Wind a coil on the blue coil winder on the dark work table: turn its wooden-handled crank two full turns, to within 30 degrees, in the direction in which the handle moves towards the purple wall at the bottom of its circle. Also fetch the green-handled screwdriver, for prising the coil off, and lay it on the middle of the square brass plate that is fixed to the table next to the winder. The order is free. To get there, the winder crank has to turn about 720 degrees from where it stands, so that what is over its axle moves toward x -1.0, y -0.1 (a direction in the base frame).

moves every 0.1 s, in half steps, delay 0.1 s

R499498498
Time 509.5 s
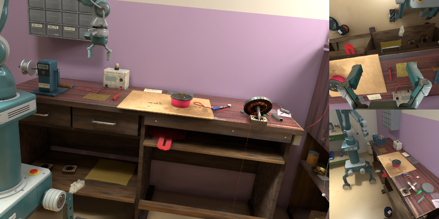C518 R434552548500600500402500522070

R494500506501496502500
R488504516504490503500
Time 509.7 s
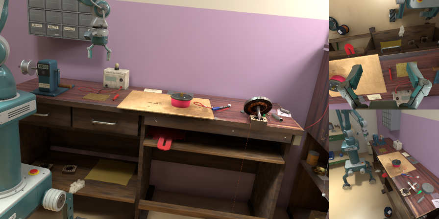C518 R434552548500600500402500521070

R479510528506482503500
R470516537507474505500
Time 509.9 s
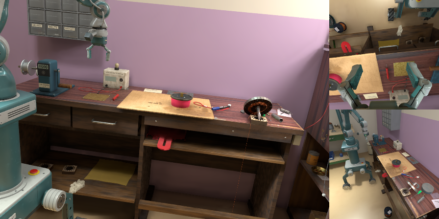C518 R432553551499600501401498516070

R463518545508470507500
R461520551510468506500
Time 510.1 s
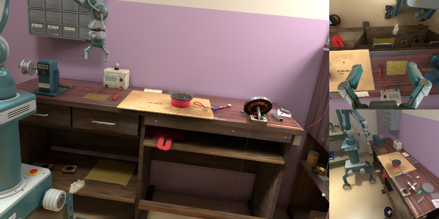C518 R429556556496600504400496505070

R461520551510466506500
R461520551511466508500
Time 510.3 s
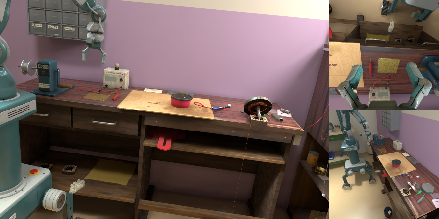C518 R425558561493600507400494493070

R461522551511466508500
R461522549511466508500
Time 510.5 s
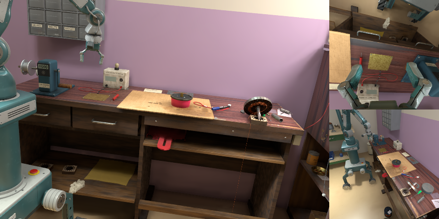C518 R421561567489599509402491480070

R459520550511468508500
R460520552511468508500
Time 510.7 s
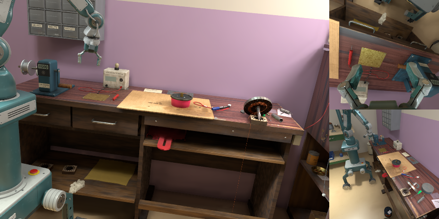C518 R417563573485598511406490467070

R461520551511466508500
R461520549511466508500
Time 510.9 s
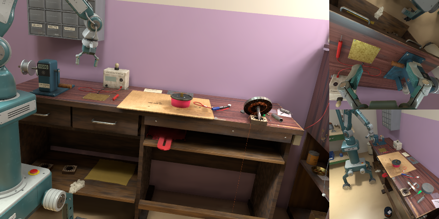C518 R412566579481597513411489455070

R461520549511466508500
R461520551511466508500
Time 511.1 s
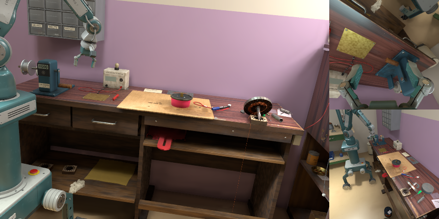C518 R408569584477596514419488443070

R461522551511468508500
R461522549511468508500
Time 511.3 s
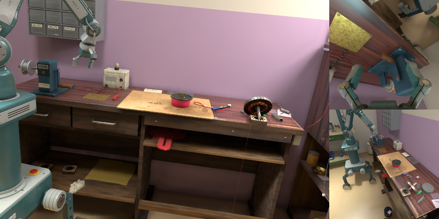C518 R404571590472595514427488433070

R462520548511466508500
R463520545511466508500
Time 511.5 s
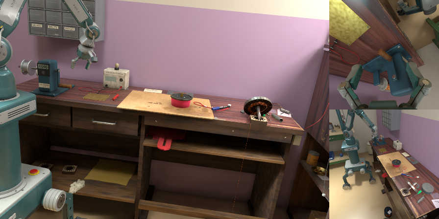C518 R400574596468594514436489424070

R464524542511468508500
R462526539511468508500
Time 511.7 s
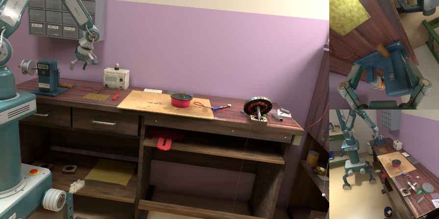C518 R396577601463592513447491415070

R464528533511466508500
R465530528511466508500
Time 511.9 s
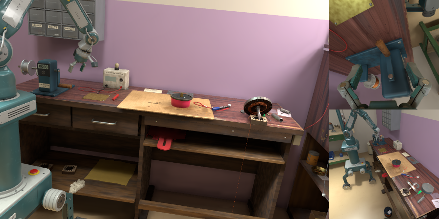C518 R392580605459590512459493409070

R469530522510468506500
R472530515510470506500
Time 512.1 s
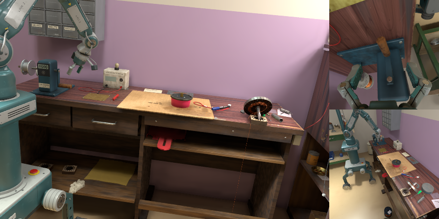C518 R388584609455589509471495404070

R477528508508476507500
R485522501505482504500
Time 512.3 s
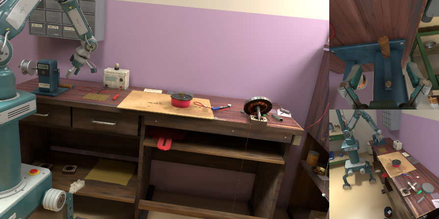C518 R385587610452588507482498402070

R491510500504490503500
R497502499503496501500
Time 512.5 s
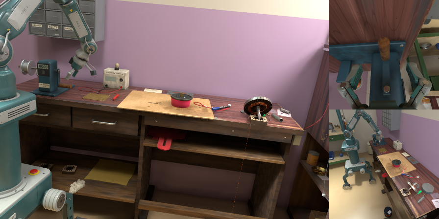C518 R384590610451587505488499401070

R499498498
hold
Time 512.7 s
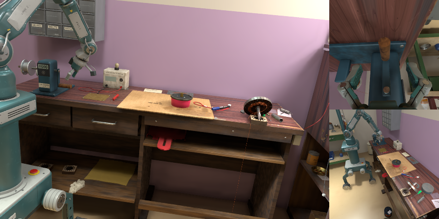C518 R383590611450587506489500401070

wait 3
R501494497
hold
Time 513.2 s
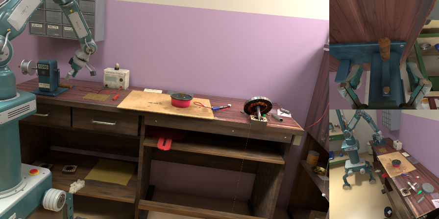C518 R383590611450587506489500401070

hold
R498500496500500500491
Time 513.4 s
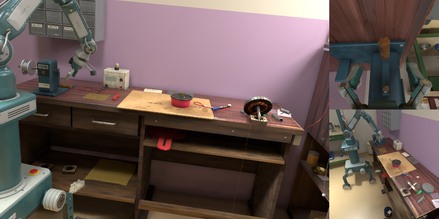C518 R384589610450587506489500401070

R492512498
R484526500500498500477
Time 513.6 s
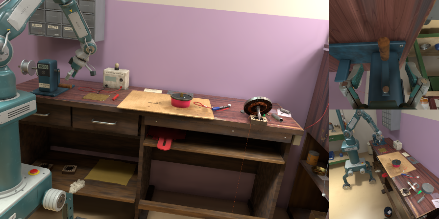C518 R383590610450587506489500401062

R475540500
R472544499500498500480
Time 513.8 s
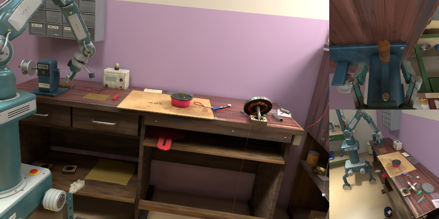C518 R381594611450587505490500401048

R477538499
R484526500
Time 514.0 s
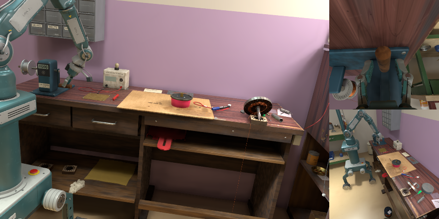C518 R378599611450587505490500400035

R492512498
R496502497
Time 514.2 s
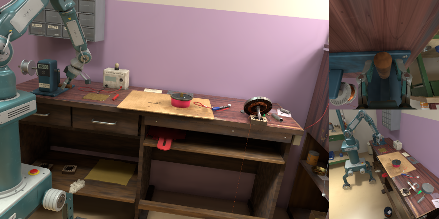C518 R377602611450587505490500400035

R499498498
R499496498500500500465
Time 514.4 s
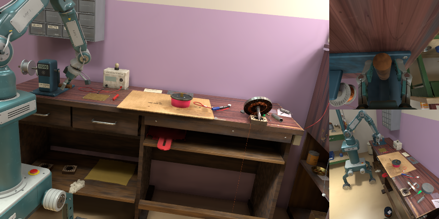C518 R376602611450587505490500400035

hold
hold
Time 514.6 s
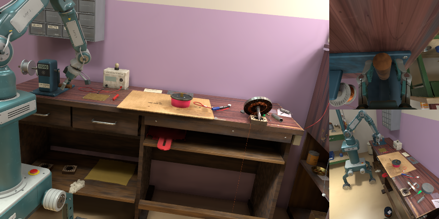C518 R376602611450587505490500400030

R502498499
R500498500
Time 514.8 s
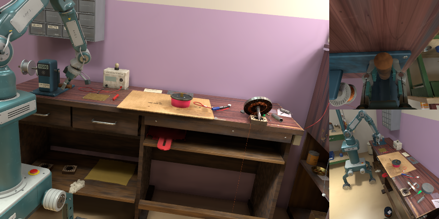C518 R376602611450587505490500401021

R502498508
R502494520
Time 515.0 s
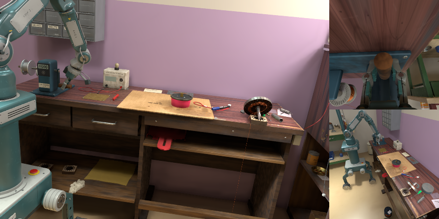C518 R376602611450587505490500401021

R503490535
R503482544
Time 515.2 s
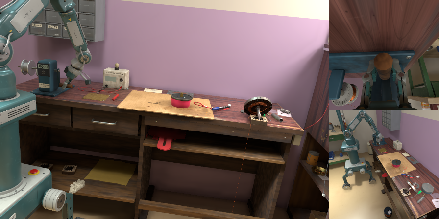C518 R377602613450587506490500401021

R505470552
R505460554
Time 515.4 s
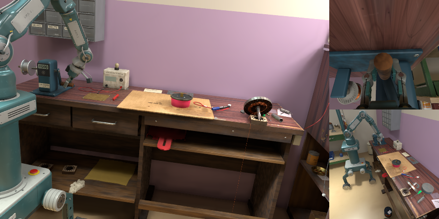C518 R377601618450587506490500401021

R504450550
R502444542
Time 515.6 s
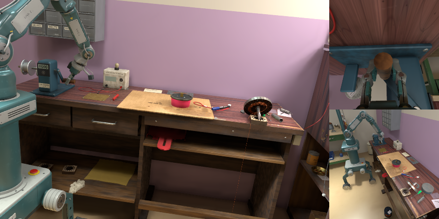C518 R378597624450587506489500401021

R503438530
R500434521
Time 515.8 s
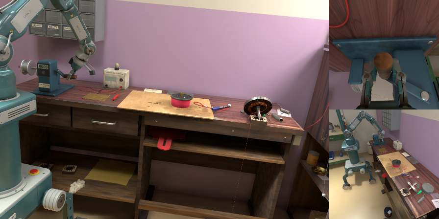C518 R378591628450587505490500401021

R500432509
R499430498
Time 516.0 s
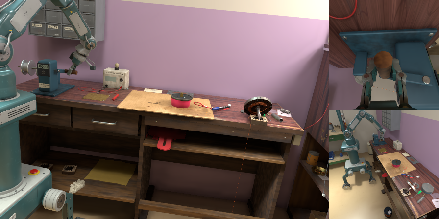C518 R378585630450587506490501401021

R498432483
R498436471
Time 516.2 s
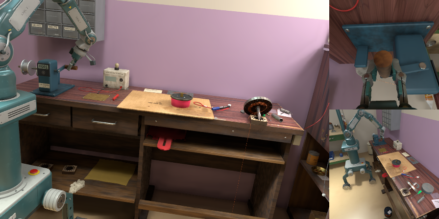C518 R378578629450587506489501401021

R496444459
R495454446
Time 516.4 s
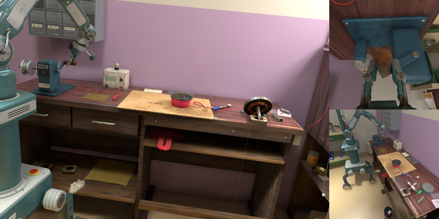C518 R378572627451587507489502401021

R494466435
R493478429
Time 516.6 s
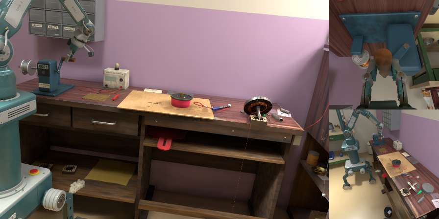C518 R378567622451587507489502401021

R494492426
R494502426
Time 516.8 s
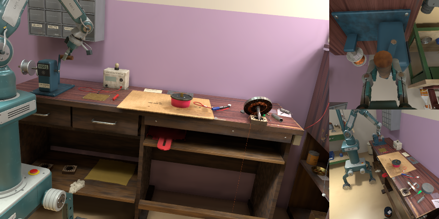C518 R377565614450587507489502401021

R496512429
R497520431
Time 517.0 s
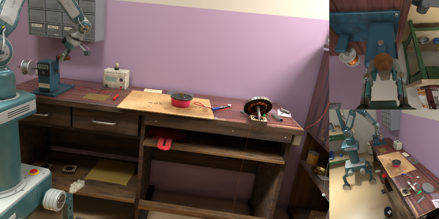C518 R376565607450587507489502401021

R497530436
R499536444
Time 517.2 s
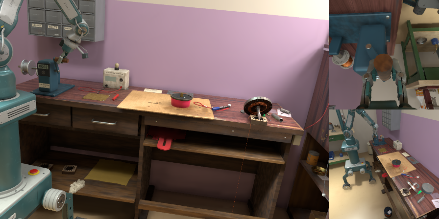C518 R375568601450587507489502401021

R499546453
R500552462
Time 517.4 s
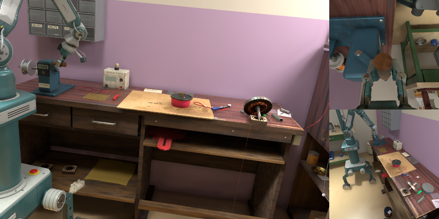C518 R375573596450587506489501401021

R501556472
R502558483
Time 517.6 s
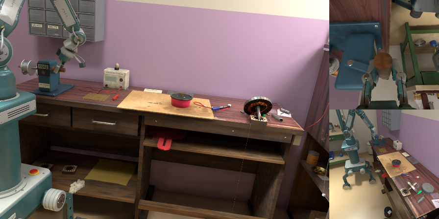C518 R374579593450586507489502401021

R502560495
R503560505
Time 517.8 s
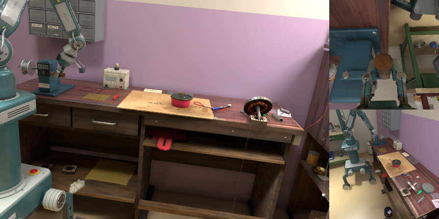C518 R374585592450586506490501401021

R504558520
R504552532
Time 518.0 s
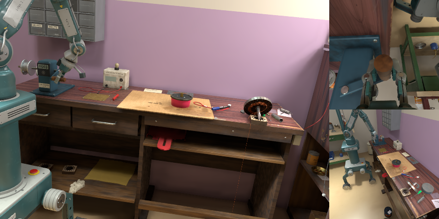C518 R375591594450586506490500401021

R504542545
R506532556
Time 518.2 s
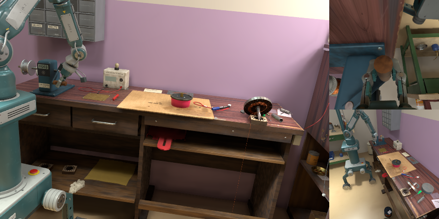C518 R375597598450586506490500401021

R507518567
R507504571
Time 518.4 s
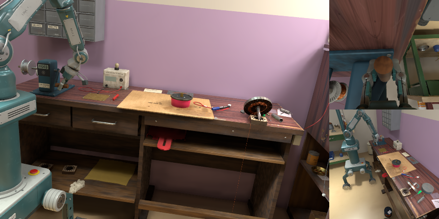C518 R376601603450586505490500401021

R507490571
R506478570
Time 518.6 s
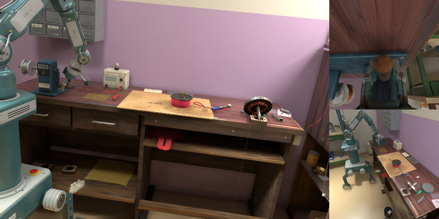C518 R376602611450586505490500401021

R505468563
R505460559
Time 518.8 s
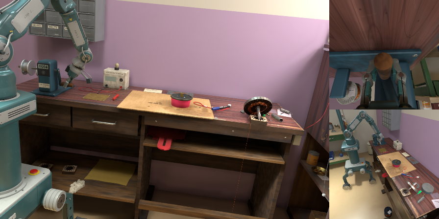C518 R377601618450586505490500401021

R503452551
R502446542
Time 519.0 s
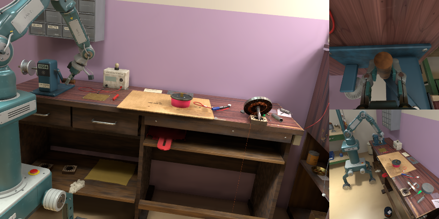C518 R378597624450587505490500401021

R501440531
R501436522
